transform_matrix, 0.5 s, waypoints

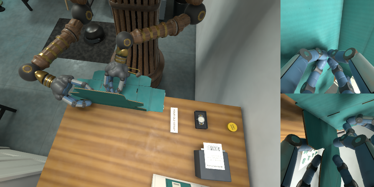R 684 -81 886, 14 89 -43, -43 45 79, 45, tips 0 -31 178, 33 0 178, 0 33 179, -33 0 179. L 612 8 824, 68 -18 -71, 60 70 40, 8, tips 0 14 179, 11 -1 177, 1 -14 178, -14 0 179. Base. Camera 881 234 1531, -38 -10 -92, -17 98 -4
right matrix: -0.893 -0.427 0.143 0.684 -0.070 0.445 0.893 -0.081 -0.445 0.787 -0.427 0.886; gripper: 0.045; thumb: 0.000 -0.031 0.178; index: 0.033 0.000 0.178; middle: 0.000 0.033 0.179; ring: -0.033 0.000 0.179
left matrix: -0.425 0.596 0.681 0.612 0.693 0.698 -0.180 0.008 -0.583 0.396 -0.710 0.824; gripper: 0.008; thumb: 0.000 0.014 0.179; index: 0.011 -0.001 0.177; middle: 0.001 -0.014 0.178; ring: -0.014 0.000 0.179
base: 0.000 0.000 0.000

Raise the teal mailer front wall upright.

right matrix: -0.965 -0.184 0.189 0.710 0.085 0.462 0.883 -0.156 -0.250 0.867 -0.430 0.885; gripper: 0.046; thumb: 0.000 -0.032 0.178; index: 0.033 0.000 0.179; middle: 0.000 0.033 0.178; ring: -0.033 0.000 0.178
left matrix: -0.433 0.602 0.671 0.613 0.697 0.695 -0.174 0.010 -0.571 0.392 -0.721 0.808; gripper: 0.026; thumb: 0.000 0.013 0.178; index: 0.060 -0.008 0.190; middle: 0.010 -0.034 0.186; ring: -0.013 0.001 0.179
